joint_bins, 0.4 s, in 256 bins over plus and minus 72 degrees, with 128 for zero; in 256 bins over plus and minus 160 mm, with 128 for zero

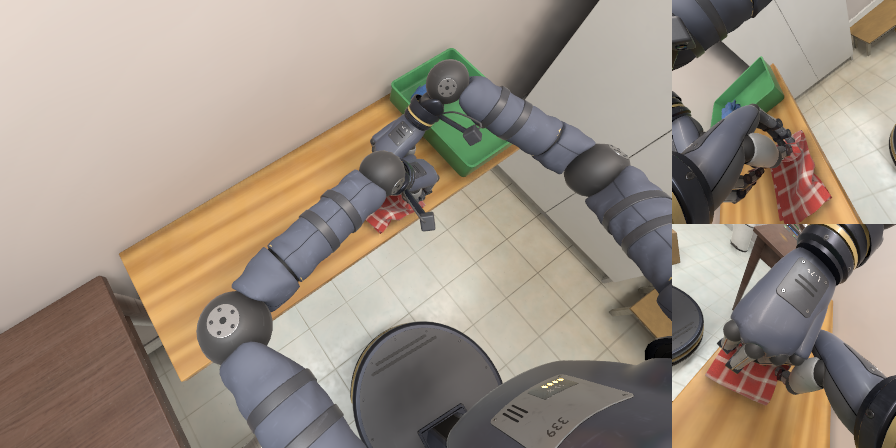R joints 62 26 -54 74 91 -84 -58, 572 -86 79, 0 0 -100, -11 99 0, 0, tips 17 43 122, 24 58 125, 7 57 124, -10 43 56, -22 42 51. L joints 81 16 -90 89 89 -52 -13, 496 -95 78, 0 1 -100, -12 99 1, 0, tips 15 -43 123, 24 -52 125, 7 -53 125, -10 -43 56, -22 -42 51. Torso joints 641. Base. Camera 303 191 751, 31 -16 -94, -48 -88 -1

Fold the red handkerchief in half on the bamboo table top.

125 122 124 127 123 133 130 0 128 128 128 128 128 128 128 128 128 128 128 128 128 128 128 124 138 126 134 127 132 124 0 128 131 129 128 126 128 128 126 129 128 128 128 128 128 128 128 128 128 128
